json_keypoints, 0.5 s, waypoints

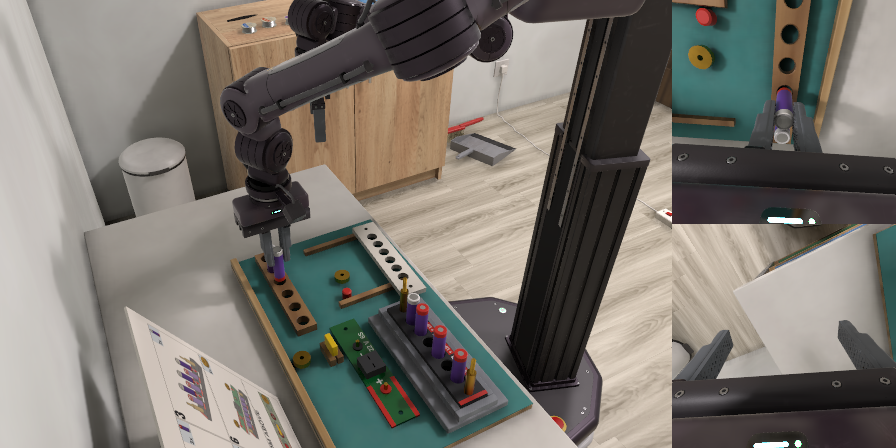R 424 -134 160, 0 0 -100, 0 100 0, 110. L 523 180 85, 0 0 -100, 95 33 0, 17. Base. Camera 487 922 717, -7 -79 -61, -99 11 -3
{"right": {"points": [423.9, -133.9, 280.3, 423.6, -199.0, 160.4, 423.6, -69.0, 160.2]}, "left": {"points": [522.7, 179.6, 204.7, 540.7, 185.7, 84.8, 505.7, 173.6, 84.7]}, "base": [0.0, 0.0, 0.000]}

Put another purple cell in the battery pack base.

{"right": {"points": [423.3, -133.7, 280.5, 423.2, -198.9, 160.6, 423.2, -68.9, 160.4]}, "left": {"points": [471.3, 223.6, 255.3, 481.3, 226.9, 135.3, 462.4, 220.3, 135.2]}}
